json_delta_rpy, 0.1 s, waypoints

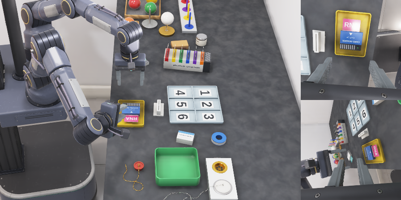R 319 -524 201, 58 71 -41, -22 -35 -91, 24. L 386 -305 138, 1 -1 -100, -98 21 -1, 74. Camera 136 -1720 1380, 17 71 -68, 98 -21 2

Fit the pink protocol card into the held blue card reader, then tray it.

{"done": true}
